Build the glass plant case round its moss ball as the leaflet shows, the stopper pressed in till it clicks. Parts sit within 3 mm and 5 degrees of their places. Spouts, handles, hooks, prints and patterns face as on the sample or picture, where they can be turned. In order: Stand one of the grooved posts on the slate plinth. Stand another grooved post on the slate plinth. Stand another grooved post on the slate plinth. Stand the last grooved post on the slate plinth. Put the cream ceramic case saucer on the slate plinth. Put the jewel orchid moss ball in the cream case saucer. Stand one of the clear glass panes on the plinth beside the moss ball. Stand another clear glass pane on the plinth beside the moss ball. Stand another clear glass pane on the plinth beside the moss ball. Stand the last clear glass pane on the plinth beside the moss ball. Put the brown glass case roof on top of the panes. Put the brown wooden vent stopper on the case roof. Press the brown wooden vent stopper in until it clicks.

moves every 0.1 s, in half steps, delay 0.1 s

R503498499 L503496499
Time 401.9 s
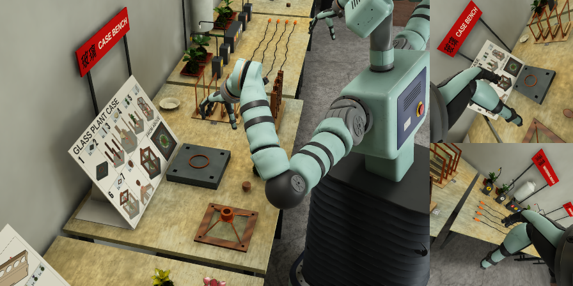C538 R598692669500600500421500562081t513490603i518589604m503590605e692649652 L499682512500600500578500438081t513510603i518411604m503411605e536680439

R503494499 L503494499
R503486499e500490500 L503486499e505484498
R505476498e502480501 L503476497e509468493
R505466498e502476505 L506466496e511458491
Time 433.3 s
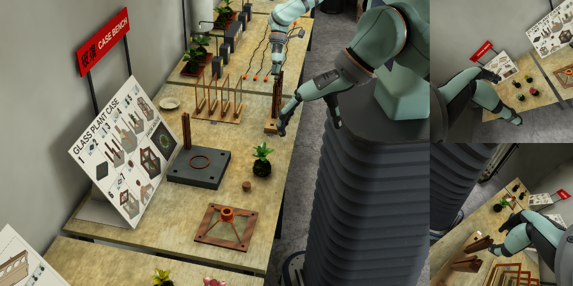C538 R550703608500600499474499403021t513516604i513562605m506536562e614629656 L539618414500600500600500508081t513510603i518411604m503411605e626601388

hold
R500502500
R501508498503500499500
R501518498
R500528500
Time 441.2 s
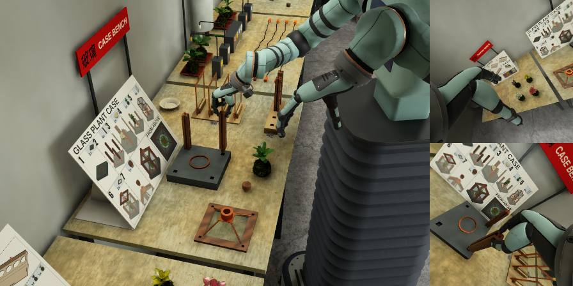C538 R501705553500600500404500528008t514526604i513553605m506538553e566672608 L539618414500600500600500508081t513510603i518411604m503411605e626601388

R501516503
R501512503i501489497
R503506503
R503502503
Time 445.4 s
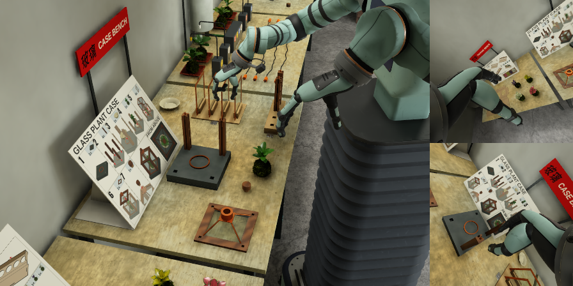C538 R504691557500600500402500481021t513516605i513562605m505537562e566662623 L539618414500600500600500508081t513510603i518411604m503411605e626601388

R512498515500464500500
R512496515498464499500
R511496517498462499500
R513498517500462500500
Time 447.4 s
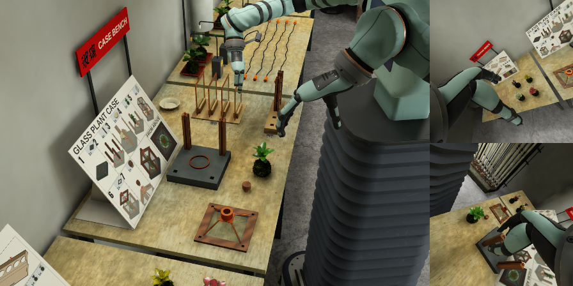C538 R516691572501600500505499400021t513516605i513562605m505537562e569645639 L539618414500600500600500508081t513510603i518411604m503411605e626601388

R517496519502464501500
R522498527502464501500
R528498535500464500500
R536496544500464500500
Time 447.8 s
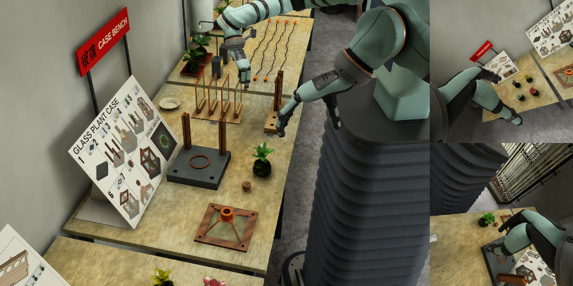C538 R520691578500600500533500406021t513516605i513562605m505537562e569643640 L539618414500600500600500508081t513510603i518411604m503411605e626601388

R539496552500464500500
R543498553501464498500
R543500553501464498500
R542500555500462500500
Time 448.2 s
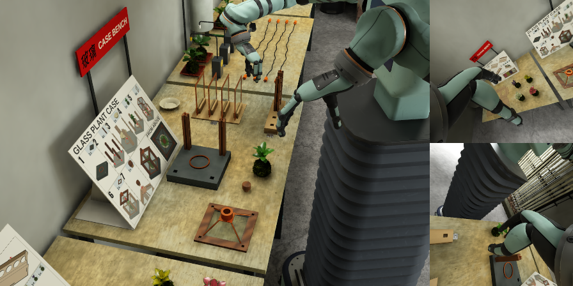C538 R529691589500600500558500419021t513516605i513562605m505537562e573639644 L539618414500600500600500508081t513510603i518411604m503411605e626601388

R542502555502462501500
R546506556503464499500
R547510559501464498500
R547514561501464498500
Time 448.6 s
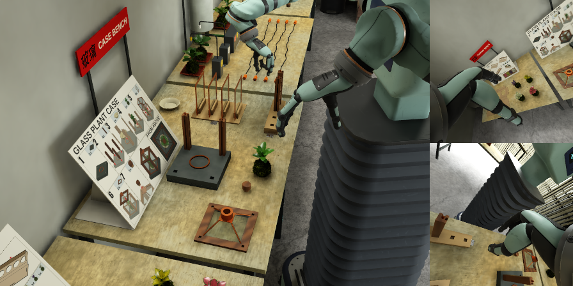C538 R539692602500600499579500439021t513516605i513562605m505537562e579634649 L539618414500600500600500508081t513510603i518411604m503411605e626601388

R549516561502464501500
R549516561502464501500e535494514
R544518556501466498500e532498511
R538520549501470498500
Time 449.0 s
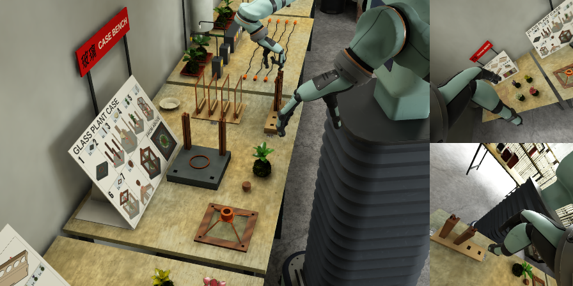C538 R549697615500600499593500462021t513516605i513562605m505537562e587632652 L539618414500600500600500508081t513510603i518411604m503411605e626601388

R530522536502478501500
R518524521502488501500
R507520509500494500500
R501512503
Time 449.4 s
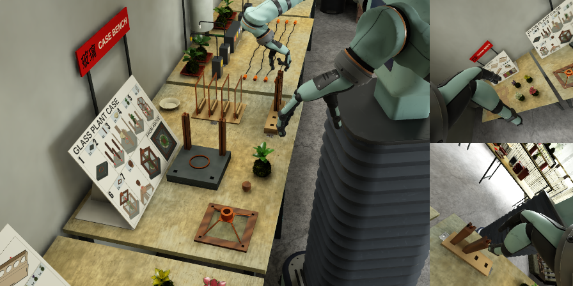C538 R553702620500600500596500473021t513516605i513562605m505537562e590634652 L539618414500600500600500508081t513510603i518411604m503411605e626601388

R500504500
hold
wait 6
R501498498
hold
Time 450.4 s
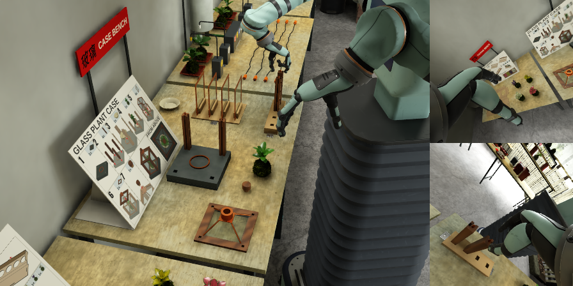C538 R553703620500600500596500473021t513516605i513562605m505537562e590635652 L539618414500600500600500508081t513510603i518411604m503411605e626601388

hold
hold
R500502500
R500508500
R501518503502498501500
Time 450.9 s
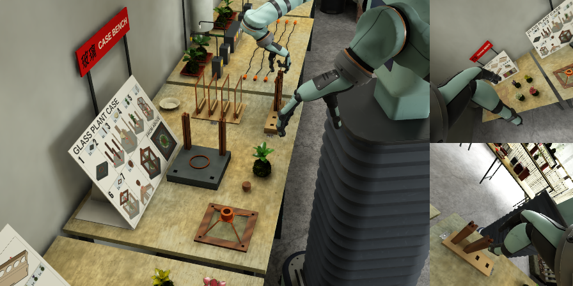C538 R553704620500600500596500473021t513516605i513562605m505537562e590636652 L539618414500600500600500508081t513510603i518411604m503411605e626601388

R501526503
R500530500
R500530500t500504500i500498500
R502520501t500506500i500496500
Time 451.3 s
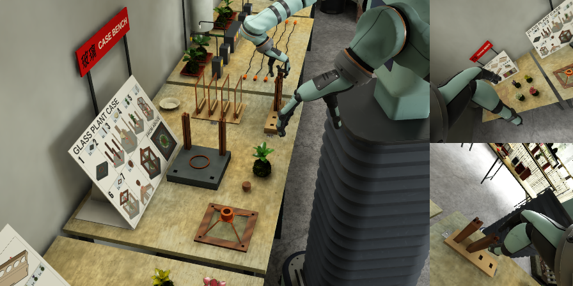C538 R553710620500600500597500474021t513516605i513562605m505537562e590641650 L539618414500600500600500508081t513510603i518411604m503411605e626601388

R502508501
Rt500505500i500496500
Rt500505500i500496500
Rt500505500i500496500
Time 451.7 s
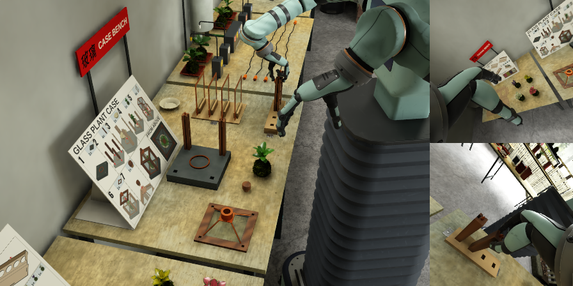C538 R553712621500600501597500474012t513523605i513558605m505537562e590642650 L539618414500600500600500508081t513510603i518411604m503411605e626601388

Rt500505500i500496500
Rt500505500i500496500
Rt500508497i500492498m500500499
Rt501517493i502484494m500500497
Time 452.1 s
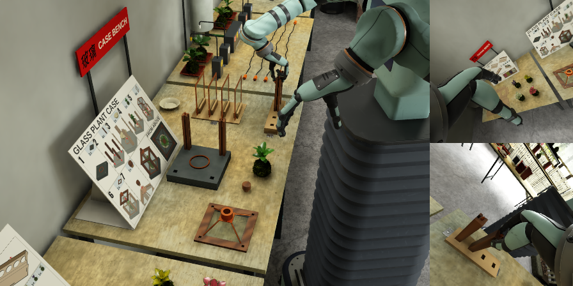C538 R553712621500600501597500474007t513526605i513556606m505537562e590642650 L539618414500600500600500508081t513510603i518411604m503411605e626601388

Rt503524489i504477490
Rm500500497
Ri504478491m500500497
R501492498
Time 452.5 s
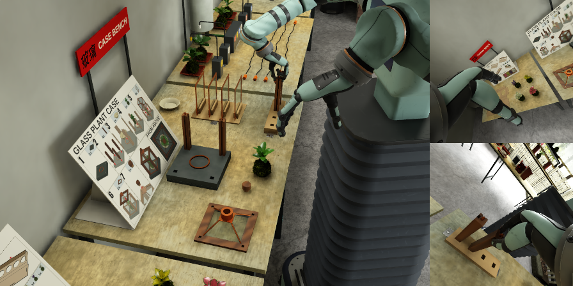C538 R553712621500600501597500474005t513528604i514554605m505537559e590642650 L539618414500600500600500508081t513510603i518411604m503411605e626601388

R501486498t502522491m500500497
R502476501
R502470501
R500476500m500500498
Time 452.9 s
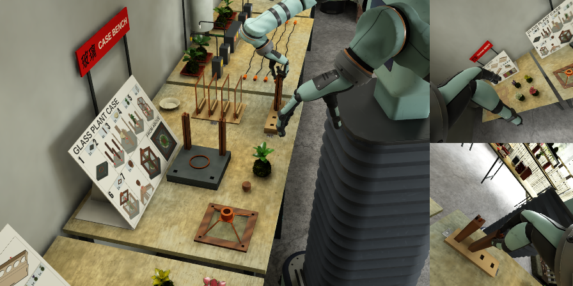C538 R553709620500600501597500474005t513528604i513554605m505537556e590638651 L539618414500600500600500508081t513510603i518411604m503411605e626601388

R500484500
hold
R502496501m500501498
hold
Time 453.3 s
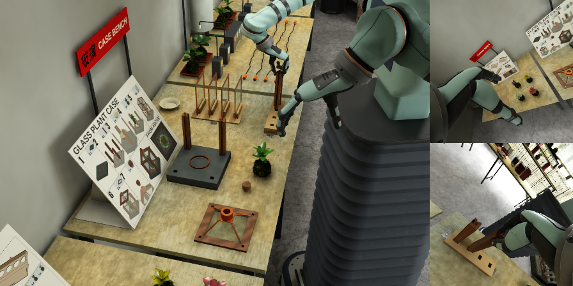C538 R553706620500600501597500474005t513528604i513554605m505537553e590637651 L539618414500600500600500508081t513510603i518411604m503411605e626601388

hold
R502494501t502521492i503479492
R500488500t502518493i503482493
R498478493t502517494i503484494
R495468484501502503500t502515495i503485495
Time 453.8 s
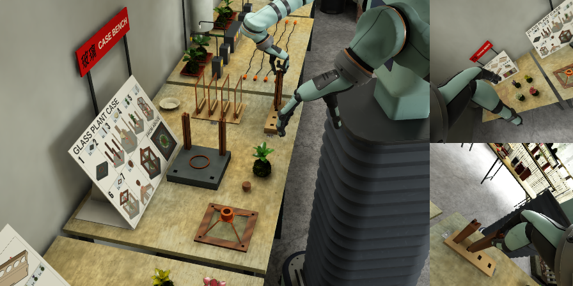C538 R552705620500600501597500474006t513528604i513554605m505538553e589635652 L539618414500600500600500508081t513510603i518411604m503411605e626601388

R488460468501504509500t501514495i502486495
R480458453502508511500i502486496
R478468448503516510500t501513496i502487496
R477480450502524507500
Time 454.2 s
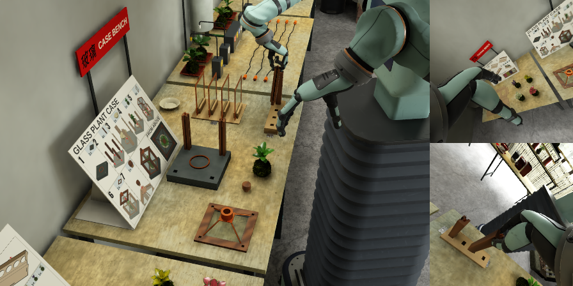C538 R549697612494600503595507470006t513528604i513555605m505538553e586633652 L539618414500600500600500508081t513510603i518411604m503411605e626601388

R480488459502532505500t501512496
R483494469501536504500
R485498471499536502500e499518496
R485498471499536502500i501487496
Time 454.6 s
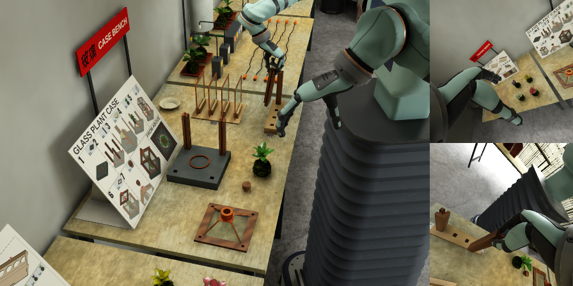C538 R544695604491599507584511447006t513528604i513555605m505538553e584635650 L539618414500600500600500508081t513510603i518411604m503411605e626601388

R485498471499536502500
R483496469499536502500
R483496469501536503500
R485496471502536501500
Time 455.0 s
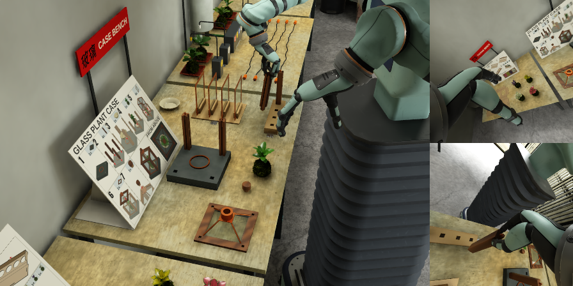C538 R540695597493599509566512426006t513528604i513555605m505538553e583638649 L539618414500600500600500508081t513510603i518411604m503411605e625601388

R485498471500536500500
R485498471499536502500
R485496471501538503500
R485498471502536501500
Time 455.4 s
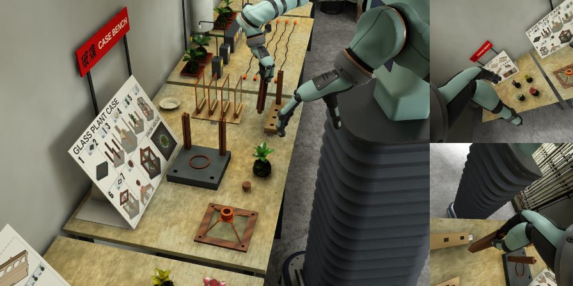C538 R536695590495599512542513410006t513528604i513555605m505538553e582640648 L539618414500600500600500508081t513510603i518411604m503411605e625601388

R485498469500536500500
R485496469499536502500
R483496471501536503500e499518491
R483498471502536501500
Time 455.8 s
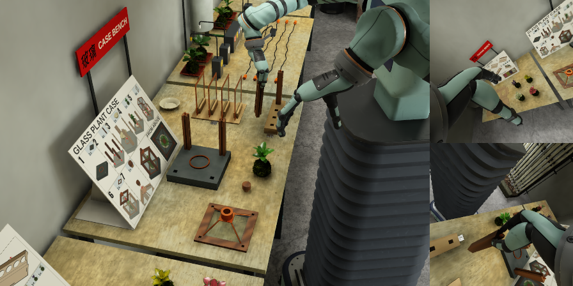C538 R532695584498599514516514402006t513528604i513555605m505538553e581643646 L539618414500600500600500508081t513510603i518411604m503411605e626601388

R485498471500536500500
R485496471500536500500
R485496471502538501500
R485498471502536501500
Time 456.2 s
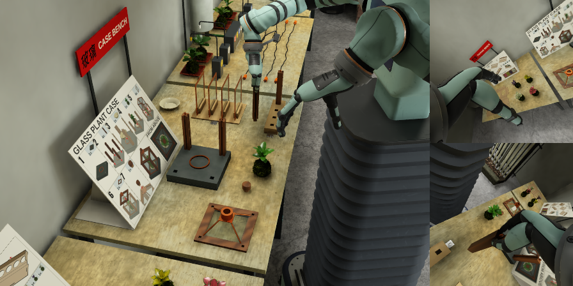C538 R528695577503599515487515402006t513528604i513555605m505538553e578646644 L539618414500600500600500508081t513510603i518411604m503411605e626601388

R483496469499536502500
R481496468499536502500
R479498463500536500500
R474496459500538500500
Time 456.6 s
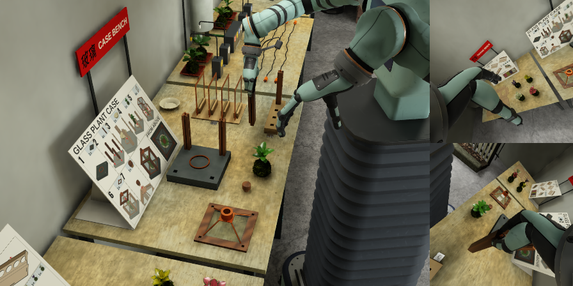C538 R524695570507599514460516410006t513528604i513555605m505538553e574649640 L539618414500600500600500508081t513510603i518411604m503411605e626601388

R471496456497536501500
R471498454497536503500e476532460
R472498452499536504500
R472496452499536502500
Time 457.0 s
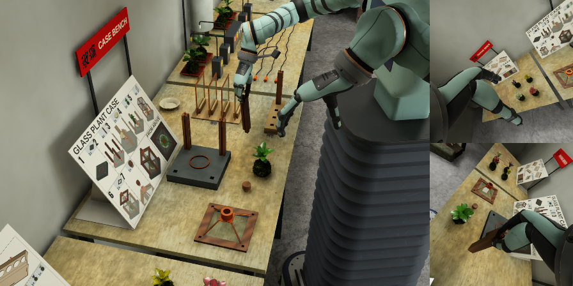C538 R517696559510599511436515424006t513528604i513555605m505538553e568655631 L539618414500600500600500508081t513510603i518411604m503411605e626601388

R470496453497538501500
R470496453497538503500
R471496454499536504500
R472496452499536504500
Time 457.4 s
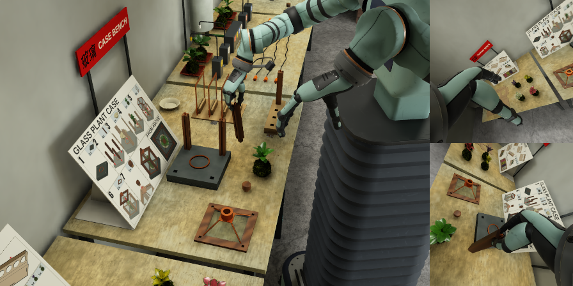C538 R510695548511599507417513446006t513528604i513555605m505538553e561659620 L539618414500600500600500508081t513510603i518411604m503411605e626601388

R472496452499536504500
R471498454499536504500
R473498457499536504500t500511497i502487496
R474498459499536504500
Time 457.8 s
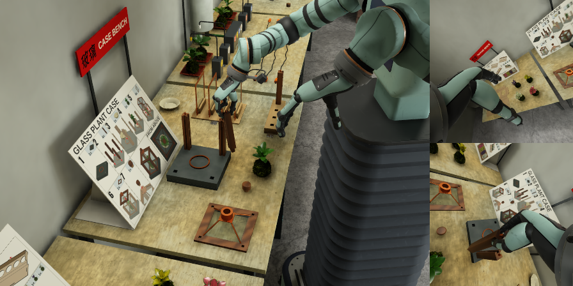C538 R502695537511599503405511471006t513528604i513555605m505538553e555662606 L539618414500600500600500508081t513510603i518411604m503411605e626601388

R476500464500536506500
R479504469499536508500
R484506473499536508500
R484506478499536508500
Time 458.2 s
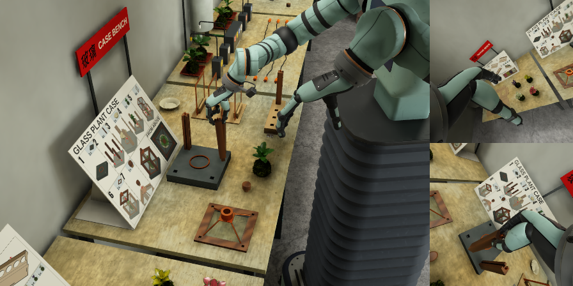C538 R497697529507600500400507499007t512527604i513554605m505538553e553665593 L539618413500600500600500508081t513510603i518411604m503411605e626601388

R484506480501534509500
R486506480502530507500
R491508484500522506500
R494510492501514504500
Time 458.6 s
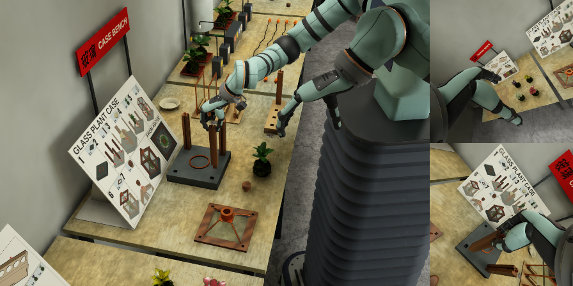C538 R493699524502600500403502523007t512527604i513554605m505538553e553666582 L539618413500600500600500508081t513510603i518411604m503411605e626601388

R498510499501508503500t502512496
R501510503
R503510503
R502508501
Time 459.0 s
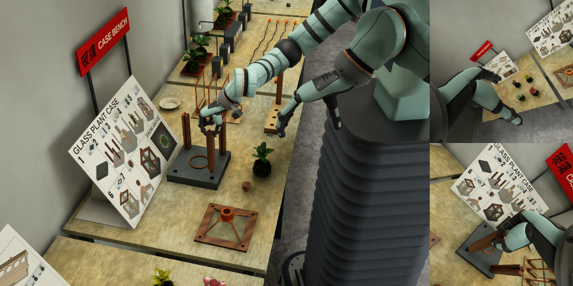C538 R492702523500600500404500528006t512527604i513554605m505538553e553667581 L539618414500600500600500508081t513510603i518411604m503411605e626601388

R502504501
R501500503
hold
hold
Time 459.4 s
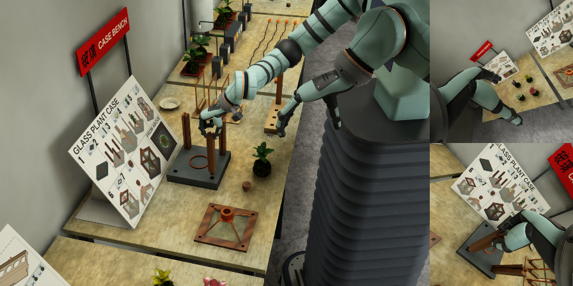C538 R492703523500600500404500528006t513527604i513554605m505538553e553667581 L539618413500600500600500508081t513510603i518411604m503411605e626601388

hold
hold
R504498501
hold
hold
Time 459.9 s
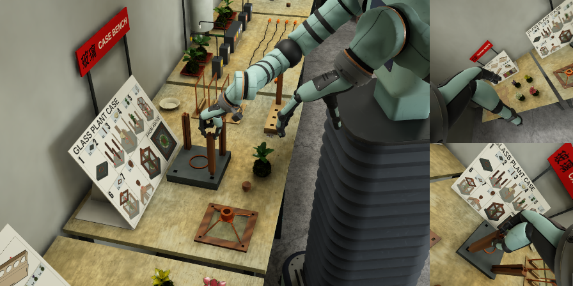C538 R492703523500600500404500528006t513527604i513554605m505538553e553667581 L539618414500600500600500508081t513510603i518411604m503411605e626601388

R501496503
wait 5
R503498503
hold
hold
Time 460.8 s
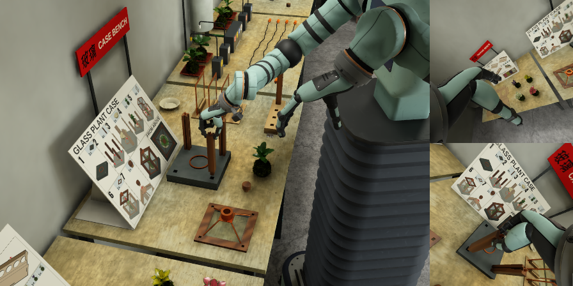C538 R492703523500600500404500528006t513527604i513554605m505538553e553667581 L539618414500600500600500508081t513510603i518411604m503411605e626601388

hold
R501500503499502502500
R503504503
R504512501499502502500
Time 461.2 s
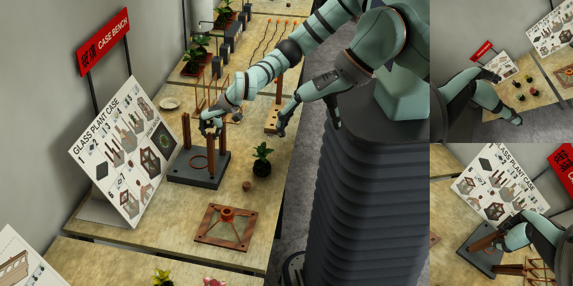C538 R492704523499600500404499529006t513527604i513554605m505538553e554667581 L539618414500600500600500508081t513510603i518411604m503411605e626601388

R502516501
R501516503
R503512503
R503506503
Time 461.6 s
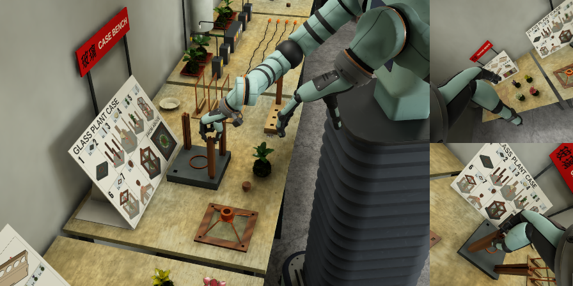C538 R492708523499600500404499529006t513527604i513554605m505538553e554668581 L539618414500600500600500508081t513510603i518411604m503411605e626601388

hold
hold
hold
R501508503t502520493i504480492m500500501
R501516503t504529487i506472486
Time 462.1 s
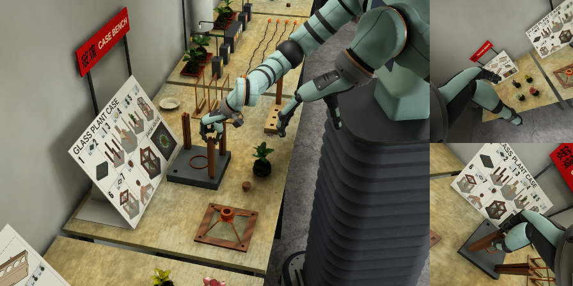C538 R492708523498600500404499529006t513527604i513554605m505538553e554668581 L539618414500600500600500508081t513510603i518411604m503411605e626601388

R501524503t504530486i505471485
R501532503i504472486
R501526503m500500499
R501516503
